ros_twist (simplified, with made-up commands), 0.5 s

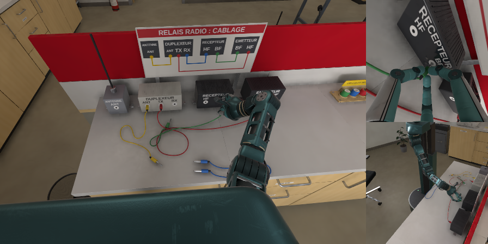R 278 621 58, -4 78 -63, 85 35 39, 11, tips 0 -14 152, 10 6 150, -14 8 152. Base. Head 86 52. Camera 35 75 653, 4 61 -79, 100 -7 0

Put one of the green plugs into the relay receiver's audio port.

twist: {linear: {x: 0.002, y: -0.005, z: -0.024}, angular: {x: 0.48, y: 0.01, z: -0.03}}
gripper: {position: 0.015}
thumb: {thumb_x: 0.000, thumb_y: -0.011, thumb_z: 0.003}
index: {index_x: 0.001, index_y: 0.003, index_z: 0.000}
middle: {middle_x: -0.010, middle_y: 0.011, middle_z: 0.004}
cmd_vel: {linear: {x: 0.000, y: 0.000}, angular: {z: 0.000}}
head: {pan: 0.00, tilt: 0.00}
